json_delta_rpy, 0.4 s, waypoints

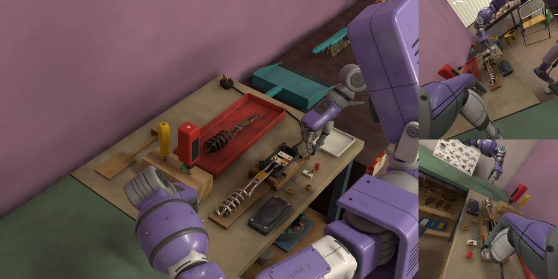R 411 -166 920, -2 12 -99, 33 94 10, 1, tips 15 35 124, 17 57 126, 6 45 63, -10 43 56. L 435 324 984, 1 0 -100, -23 97 0, 66, tips 15 8 124, 16 -102 125, 6 -43 74, -10 -40 66. Base. Camera -154 909 1926, 51 -57 -64, -74 -68 2

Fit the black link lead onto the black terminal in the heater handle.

{"right": {"position": {"x": 58.4, "y": 33.2, "z": 13.5}, "rotation": {"roll": -4.6, "pitch": -1.6, "yaw": 0.6}, "grip": 0.00, "thumb": {"thumb_x": 0.8, "thumb_y": 9.0, "thumb_z": -2.6}, "index": {"index_x": 0.7, "index_y": -8.4, "index_z": -3.2}, "middle": {"middle_x": 0.0, "middle_y": 0.0, "middle_z": -0.2}, "ring": {"ring_x": 0.0, "ring_y": -0.4, "ring_z": 0.2}}, "left": {"position": {"x": 0.6, "y": 0.2, "z": -0.2}, "rotation": {"roll": 0.1, "pitch": 0.0, "yaw": 0.0}, "grip": 0.68, "thumb": {"thumb_x": 0.1, "thumb_y": -0.2, "thumb_z": 0.1}, "index": {"index_x": 0.0, "index_y": 0.1, "index_z": 0.0}, "middle": {"middle_x": 0.0, "middle_y": -0.2, "middle_z": -0.2}, "ring": {"ring_x": 0.0, "ring_y": 0.0, "ring_z": 0.1}}}
